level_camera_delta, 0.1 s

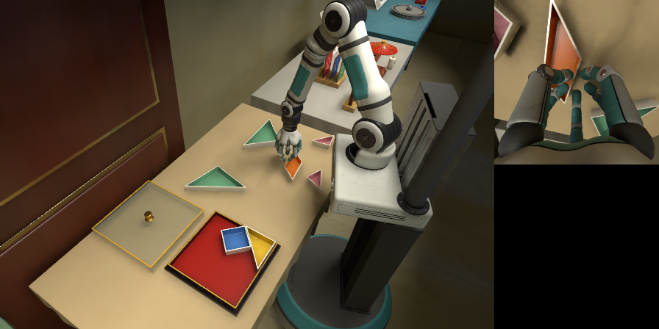R 202 960 1075, 4 100 -2, -46 4 89, 28, tips 0 -22 146, 21 -7 147, 13 18 147, -13 18 147, -21 -7 147. Base. Camera 1805, 2 69 73, 100 -2 0

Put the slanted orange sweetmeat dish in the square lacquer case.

R499505500500500500501t500500500i500500500m500500500r500500500l500500500 B500500500
